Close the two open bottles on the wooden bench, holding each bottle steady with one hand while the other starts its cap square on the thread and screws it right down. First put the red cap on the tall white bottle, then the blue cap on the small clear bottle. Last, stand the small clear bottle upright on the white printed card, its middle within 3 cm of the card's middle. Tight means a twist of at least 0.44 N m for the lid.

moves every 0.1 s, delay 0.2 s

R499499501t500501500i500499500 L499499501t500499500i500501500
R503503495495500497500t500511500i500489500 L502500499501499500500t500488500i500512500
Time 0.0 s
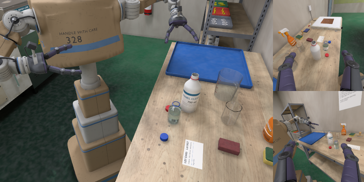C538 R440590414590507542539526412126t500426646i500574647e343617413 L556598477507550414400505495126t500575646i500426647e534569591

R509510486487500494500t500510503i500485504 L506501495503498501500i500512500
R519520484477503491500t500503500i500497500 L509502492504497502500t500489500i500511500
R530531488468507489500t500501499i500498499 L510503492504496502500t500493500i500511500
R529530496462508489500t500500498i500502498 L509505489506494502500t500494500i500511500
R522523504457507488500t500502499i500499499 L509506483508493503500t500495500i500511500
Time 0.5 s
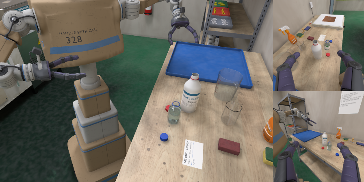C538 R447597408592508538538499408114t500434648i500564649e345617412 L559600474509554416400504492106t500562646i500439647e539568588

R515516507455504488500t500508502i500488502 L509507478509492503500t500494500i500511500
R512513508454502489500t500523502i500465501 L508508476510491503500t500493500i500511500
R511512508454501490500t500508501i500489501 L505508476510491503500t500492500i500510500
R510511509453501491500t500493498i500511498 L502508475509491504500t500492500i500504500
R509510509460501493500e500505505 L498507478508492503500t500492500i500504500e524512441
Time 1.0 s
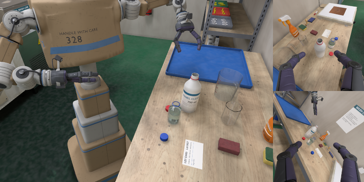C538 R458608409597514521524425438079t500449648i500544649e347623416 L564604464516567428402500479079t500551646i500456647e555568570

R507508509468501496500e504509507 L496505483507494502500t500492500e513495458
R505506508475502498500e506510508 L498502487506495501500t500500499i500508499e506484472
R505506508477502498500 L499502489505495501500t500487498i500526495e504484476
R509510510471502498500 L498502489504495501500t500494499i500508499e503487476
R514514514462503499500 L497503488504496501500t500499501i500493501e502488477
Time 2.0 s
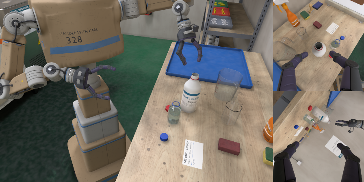C538 R473623419598519490521425562109t500437646i500562647e355638431 L564611448523582447408500461061t500540646i500462647e565563533

R515517516459504509500e519517552
R513515513465503509500e518512550
R510510509474502507500e516507539
R506507506482502505500e511504526
R501502502491501502500e505501512
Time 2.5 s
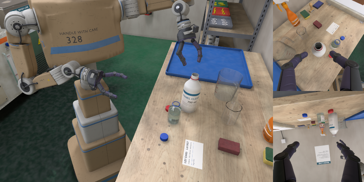C538 R482632427593521471532488594109t500437646i500562647e366648456 L563611447523582447408500460062t500540646i500461647e565562531

R499499500
hold
hold
hold
hold
R497497501 L498497501
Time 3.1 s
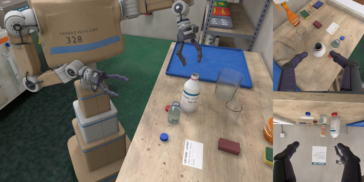C538 R483633428592521467533500594109t500437646i500562647e369648462 L563611447523582447408500460062t500540646i500461647e565562531

L497497501
L497497501
hold
hold
L501507496t500498500i500502500
L504516490t500495500i500505500e500502494
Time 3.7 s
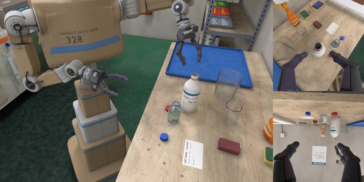C538 R483633428592521467533500594109t500437646i500562647e368648463 L563611447523582447408500460062t500540646i500461647e565562531

L506522486e500501493
L507523484t500495500i500505500e500502491
L506520487t500495500i500505500
L505515490t500495500i500505500
L502507495t500495500i500505500
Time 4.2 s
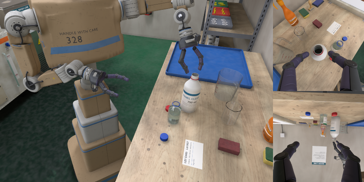C538 R483633428592521467533500594109t500437646i500562647e369649463 L566620442523582448408500460053t500535646i500466647e565563528

L499502499t500494500i500506500
Lt500494500i500506500
L498498501t500494500i500506500
Lt500494500i500506500
Lt500494500i500506500
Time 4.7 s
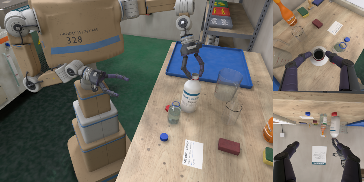C538 R483633428592521467533500594109t500437646i500562647e369649463 L568625439523582447408500460036t500526646i500473647e565565526

Lt500499500i500506500
Lt500493497i500511496
Lt500479491i500529486
Lt500467483i500542474
Lt500465481i500545471
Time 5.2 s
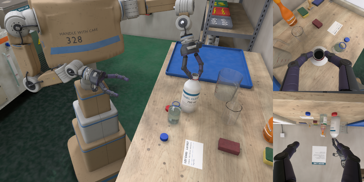C538 R483633428592521467533500594109t500437646i500562647e369649463 L567624439523582447408500460028t500523647i500478648e565565526

Lt500465481i500545471
hold
Lt500466482
hold
hold
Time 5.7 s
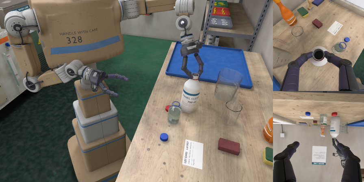C538 R483633428592521467533500594109t500437646i500562647e369649463 L568625439523582447408500460024t500521645i500480646e565565526

L498493501
L496487501
L492480501
L487474502
L480466503500501500500e495477497
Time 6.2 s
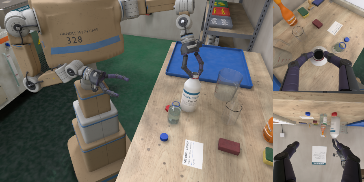C538 R483633428592521467533500594109t500437646i500562647e369649463 L567623439523582448408500460024t500521645i500480646e565564526

L475462504e491466497
L468463503500502500500e488462497
L462468502500503500500e485462495
L458475500e482462491
L455481497500502500500e479463487
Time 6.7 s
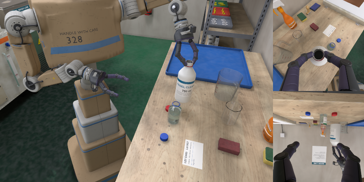C538 R483633428592521467533500594109t500437646i500562647e368649463 L556607440522582447408500462024t500521645i500480646e562550525

L453489492500503500500e478468480
L452497488501504500500e479476472
L453505485501504500500e479484465
L454510483500503501500e479490462
L456514482499503501500e478494461
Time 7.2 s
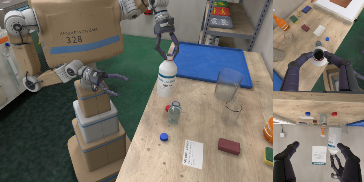C538 R483633428592521467533500594109t500437646i500562647e368648463 L533600438520582446406501466024t500521645i500480646e550532516

L458517482499503500500e476498459
L460518481500503500500e474501459
L463516482500503500500e476504464
L469513486499503500500e479506471
L477510490e484506479
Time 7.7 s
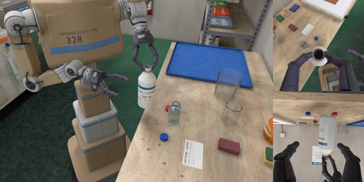C538 R483633428592521467533500594109t500437646i500562647e369649463 L510609428517582446404501471024t500521645i500480646e536529494

L485506494e489505486
L491503497500501500500e494503492
L495500499e498502497
Le501501500
hold
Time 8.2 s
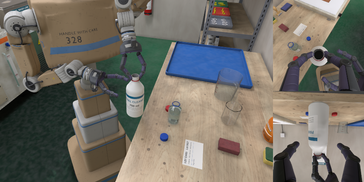C538 R483633428592521467533500594109t500437646i500562647e369649463 L498616422515582445403501474024t500521645i500480646e527531484

hold
hold
hold
hold
L500498502
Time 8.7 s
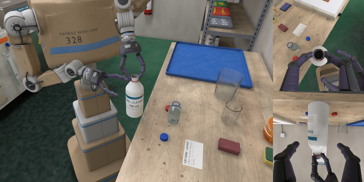C538 R483633428592521467533500594109t500437646i500562647e369649463 L498616422515582445403501475024t500521645i500480646e527531483

hold
hold
hold
R508499499t500506500i500496500
R517500496
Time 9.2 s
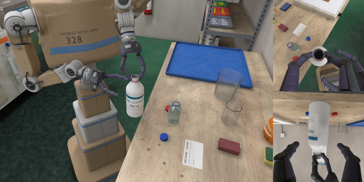C538 R483633428592521467533500594109t500437646i500562647e369649463 L498616422515582445403501474024t500521645i500480646e527531484

R524501494
R527501493t500502500i500496500
R523500494
R516500496t500498500i500496500
R508499498t500496500i500496500
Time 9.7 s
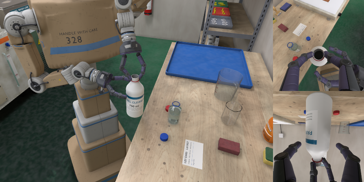C538 R493634424592521467533500594099t500442646i500558647e378648460 L498616422515582445403501474024t500521645i500480646e527531484

R501499500i500496500
Ri500496500
Ri500496500
Ri500496500
Ri500496500
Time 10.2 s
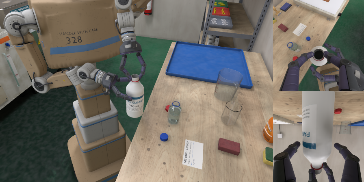C538 R497634423592521467533500594097t500439646i500553647e382647458 L498616422515582445403501475024t500521645i500480646e527531484

Ri500496500
Ri500496500
Ri500496500
Ri500495500
hold
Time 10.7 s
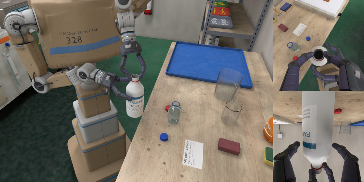C538 R497634423592521467533500594092t500439646i500547647e382647458 L498616422515582445403501474024t500521645i500480646e527531484

Ri500495500
Ri500495500
hold
Rt500507500i500499500
Rt500514501i500491499
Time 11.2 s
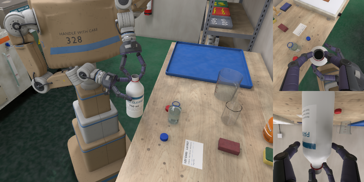C538 R497634423592521467533500594086t500439646i500542647e382647458 L498616422515582445403501475024t500521645i500480646e527531484

Rt500522500i500478496
Rt500527498i500465490
Rt500524498i500465490
Rt500528496i500461488
hold
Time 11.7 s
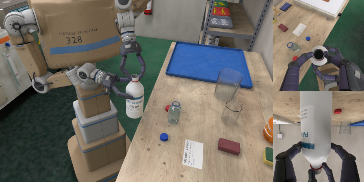C538 R497634423592521467533500594071t500450647i500538647e382647458 L498616422515582445403501474024t500521645i500480646e527531484

hold
L499498501t500482493i500526489
L499497501t500501500i500501500
R499498501 L499497501500500500500t500502500i500498500
L498495502t500504500i500496500
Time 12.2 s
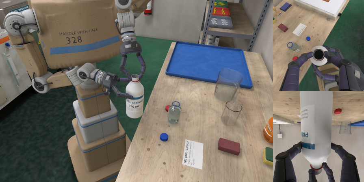C538 R497634423592521467533500594070t500451646i500538646e382647458 L498616422515582445403501474024t500521645i500480646e527531484

L498487505t500510500i500489500
L499480508500498501500t500521500i500479500
L506483508502490507500t500516500i500483500
L514490506503480514500t500509500i500490500
L518500502502471519500t500501500
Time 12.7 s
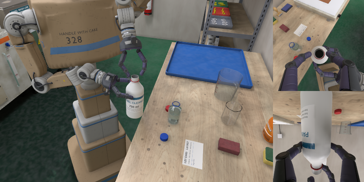C538 R497635423592521467533500594069t500452646i500537646e382647458 L498611424515582445404500473047t500533646i500469647e528529487

L519508499501465521500e514511501
L521512498501463520500
L522514498502462519500
L521515499502461519500
L520514499502460518500
